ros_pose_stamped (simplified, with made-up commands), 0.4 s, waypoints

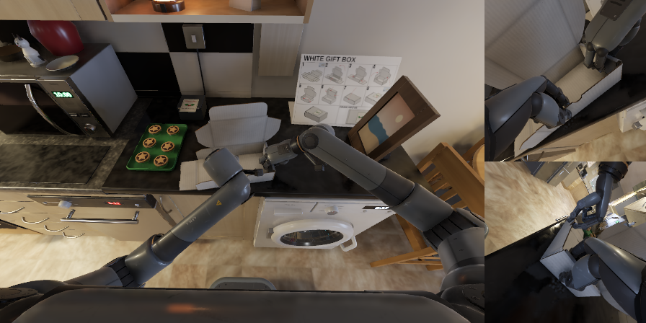R 538 -105 31, 30 12 -95, -16 98 7, 4, tips 16 41 122, 25 61 124, 6 61 123, -14 43 56. L 459 32 54, -7 -6 -100, -99 -8 8, 0, tips 17 -42 122, 24 -57 124, 6 -55 123, -14 -43 57. Base. Head 1 52. Camera 119 1 591, 61 1 -79, 1 -100 0
right_pose: {position: {x: 0.5378, y: -0.1049, z: 0.0312}, orientation: {x: -0.075, y: 0.984, z: 0.049, w: 0.154}}
right_gripper: {position: 0.0035}
right_thumb: {thumb_x: 0.0162, thumb_y: 0.0411, thumb_z: 0.1222}
right_index: {index_x: 0.0248, index_y: 0.0607, index_z: 0.1240}
right_middle: {middle_x: 0.0056, middle_y: 0.0614, middle_z: 0.1233}
right_ring: {ring_x: -0.0136, ring_y: 0.0433, ring_z: 0.0557}
left_pose: {position: {x: 0.4588, y: 0.0317, z: 0.0537}, orientation: {x: 0.735, y: -0.677, z: -0.005, w: 0.047}}
left_gripper: {position: 0.0000}
left_thumb: {thumb_x: 0.0172, thumb_y: -0.0425, thumb_z: 0.1222}
left_index: {index_x: 0.0244, index_y: -0.0566, index_z: 0.1239}
left_middle: {middle_x: 0.0056, middle_y: -0.0554, middle_z: 0.1231}
left_ring: {ring_x: -0.0135, ring_y: -0.0425, ring_z: 0.0570}
base: {forward: 0.0000, left: 0.0000, turn_left: 0.000}
head: {pan: 0.014, tilt: 0.914}

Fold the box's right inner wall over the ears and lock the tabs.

right_pose: {position: {x: 0.5363, y: -0.1061, z: 0.0130}, orientation: {x: -0.075, y: 0.987, z: 0.045, w: 0.134}}
right_gripper: {position: 0.0059}
right_thumb: {thumb_x: 0.0161, thumb_y: 0.0394, thumb_z: 0.1225}
right_index: {index_x: 0.0248, index_y: 0.0625, index_z: 0.1241}
right_middle: {middle_x: 0.0056, middle_y: 0.0631, middle_z: 0.1235}
right_ring: {ring_x: -0.0134, ring_y: 0.0429, ring_z: 0.0569}
left_pose: {position: {x: 0.4595, y: 0.0317, z: 0.0457}, orientation: {x: 0.734, y: -0.677, z: -0.013, w: 0.051}}
left_thumb: {thumb_x: 0.0215, thumb_y: -0.0683, thumb_z: 0.1092}
left_index: {index_x: 0.0233, index_y: -0.0419, index_z: 0.1176}
left_middle: {middle_x: 0.0056, middle_y: -0.0442, middle_z: 0.1173}
left_ring: {ring_x: -0.0133, ring_y: -0.0417, ring_z: 0.0575}
